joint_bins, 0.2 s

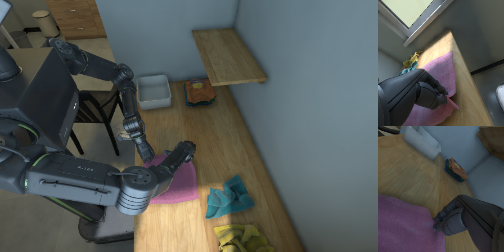R joints 72 17 -115 71 97 -20 -22, 521 11 42, 0 0 -100, 36 93 0, 0, tips 13 30 105, 18 44 106, 3 43 106, -10 38 102, -24 40 92. L joints 37 36 -88 115 26 -47 22, 322 -7 43, 0 0 -100, -41 91 0, 0, tips 10 -33 104, 19 -42 106, 1 -42 105, -10 -38 102, -23 -40 92. Torso joints 812. Base. Camera 463 -461 864, 9 62 -78, 99 -13 2

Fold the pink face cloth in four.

127 115 128 119 122 128 139 0 128 128 128 128 128 128 128 128 128 128 128 128 128 128 128 129 142 128 132 133 137 122 1 128 128 128 128 128 128 128 128 128 128 128 128 128 128 128 128 128 128 128
